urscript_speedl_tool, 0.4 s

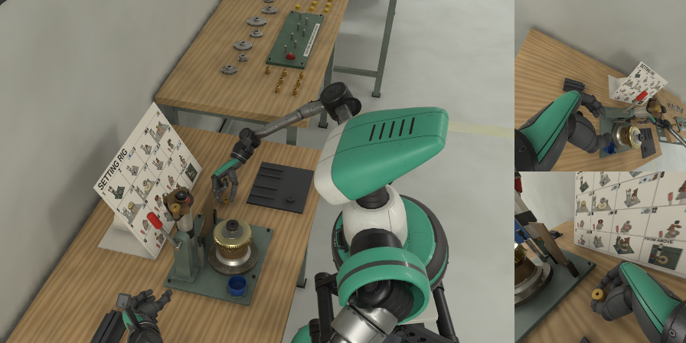R -93 1300 1296, 13 66 -74, -99 4 -13, 10, tips 15 30 124, 15 64 125, 7 45 63, -10 42 56, -22 41 51. L -215 1050 739, 42 30 86, 83 -50 -24, 38, tips 15 -20 124, 23 -73 125, 6 -73 125, -10 -40 66, -21 -39 59. Base. Camera 1321, 1 67 74, 100 -1 0

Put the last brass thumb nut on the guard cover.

speedl(in_tool([-0.007, 0.003, 0.009, 0.00, 0.00, 0.00]), a=5) # right
rq_move(255) # right
set_thumb([0.000, 0.000, 0.000]) # right
set_index([0.000, 0.000, 0.000]) # right
set_middle([0.000, 0.000, 0.000]) # right
set_ring([0.000, 0.000, 0.000]) # right
set_little([0.000, 0.000, 0.000]) # right
speedl(in_tool([0.000, 0.000, 0.000, 0.00, 0.00, 0.00]), a=5) # left
rq_move(154) # left
set_thumb([0.000, 0.000, 0.000]) # left
set_index([0.000, 0.000, 0.000]) # left
set_middle([0.000, 0.000, 0.000]) # left
set_ring([0.000, 0.000, 0.000]) # left
set_little([0.000, 0.000, 0.000]) # left
set_base([0.000, 0.000, 0.000])
